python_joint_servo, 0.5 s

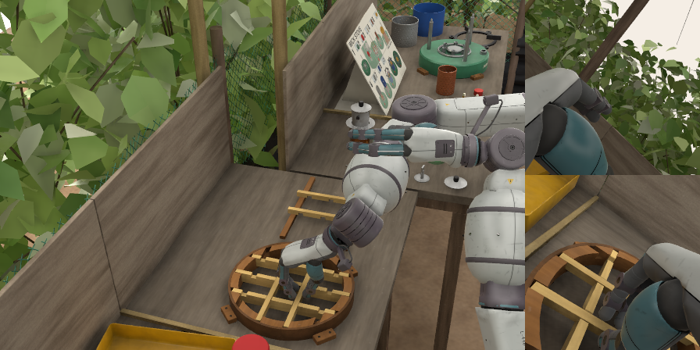R joints 121 5 -91 79 45 -88 89, 857 188 48, 6 -2 -100, 97 -23 6, 11, tips 22 41 153, 34 72 155, 9 72 155. L joints 89 37 -24 142 10 -92 112, 694 151 453, 81 -55 -19, -58 -76 -29, 119, tips 21 13 152, 30 -130 154, 6 -130 154. Torso joints 292. Camera 769 1303 1123, 12 -82 -55, -99 -11 -5
right.servo_j([2.113, 0.087, -1.581, 1.387, 0.790, -1.533, 1.559])
right.gripper.move(0.011)
right.move_thumb(0.022, 0.041, 0.153)
right.move_index(0.034, 0.072, 0.155)
right.move_middle(0.009, 0.072, 0.155)
left.servo_j([1.555, 0.644, -0.425, 2.471, 0.169, -1.606, 1.954])
left.gripper.move(0.119)
left.move_thumb(0.021, 0.013, 0.152)
left.move_index(0.030, -0.130, 0.154)
left.move_middle(0.006, -0.130, 0.154)
torso.move(0.292)

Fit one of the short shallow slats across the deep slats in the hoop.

right.servo_j([2.152, 0.277, -1.552, 1.581, 0.855, -1.374, 1.308])
right.gripper.move(0.028)
right.move_thumb(0.022, 0.034, 0.153)
right.move_index(0.034, 0.081, 0.155)
right.move_middle(0.009, 0.081, 0.155)
